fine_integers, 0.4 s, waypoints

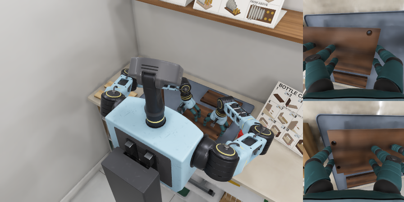R 516 -23 135, 1 20 -98, 0 98 20, 88, tips 18 -56 130, 19 49 131, -19 48 131, -19 -56 130. L 519 131 133, 1 -20 -98, 2 98 -20, 89, tips 19 56 130, 19 -49 131, -19 -48 132, -19 57 130. Base. Camera -380 -375 1291, 53 47 -71, 60 -80 -8
51641,-2347,13480,45,31135,3211,8798,1844,-5561,13033,1857,4856,13125,-1857,4841,13094,-1857,-5614,13039,51926,13069,13345,221,31158,-3184,8938,1884,5620,13002,1857,-4938,13112,-1857,-4840,13177,-1857,5660,13003,0,0,0

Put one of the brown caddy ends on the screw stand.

51601,-2130,10555,31,31089,3254,7270,1843,-4971,13085,1857,4817,13104,-1857,4857,13088,-1857,-4980,13147,51912,12767,10447,210,31095,-3218,7451,1883,5025,13096,1857,-4875,13075,-1857,-4820,13168,-1857,4967,13150,6,20,1
